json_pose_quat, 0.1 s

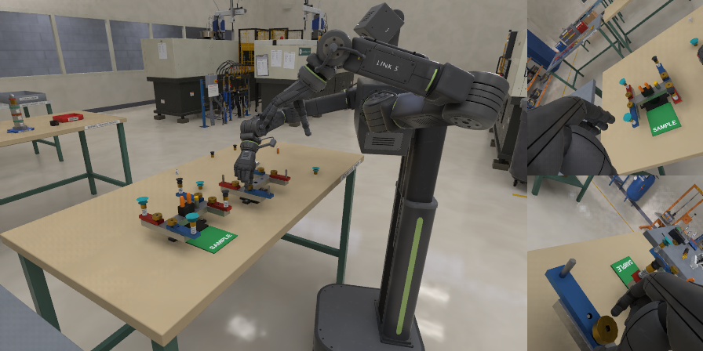R 482 190 88, 0 0 -100, 6 100 0, 23, tips 12 14 104, 13 64 105, 5 37 62, -9 34 55, -18 33 50. L 317 472 350, 0 0 -100, -100 0 0, 81, tips 13 10 103, 18 -89 104, 3 -89 105, -11 -90 102, -24 -88 86. Base. Camera 220 1203 521, 19 -91 -36, -98 -20 0
{"right": {"position": [0.482, 0.190, 0.088], "rotation": [0.001, -0.032, -0.999, 0.000], "gripper": 0.023, "thumb": [0.012, 0.014, 0.104], "index": [0.013, 0.064, 0.105], "middle": [0.005, 0.037, 0.062], "ring": [-0.009, 0.034, 0.055], "little": [-0.018, 0.033, 0.050]}, "left": {"position": [0.317, 0.472, 0.350], "rotation": [0.002, 0.707, -0.707, 0.000], "gripper": 0.081, "thumb": [0.013, 0.010, 0.103], "index": [0.018, -0.089, 0.104], "middle": [0.003, -0.089, 0.105], "ring": [-0.011, -0.090, 0.102], "little": [-0.024, -0.088, 0.086]}, "base": [0.000, 0.000, 0.000]}

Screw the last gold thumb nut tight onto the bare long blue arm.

{"right": {"position": [0.481, 0.191, 0.088], "rotation": [0.001, -0.005, -1.000, -0.003], "index": [0.012, 0.063, 0.105], "ring": [-0.009, 0.034, 0.056], "little": [-0.018, 0.033, 0.049]}, "base": [0.000, 0.000, -0.001]}
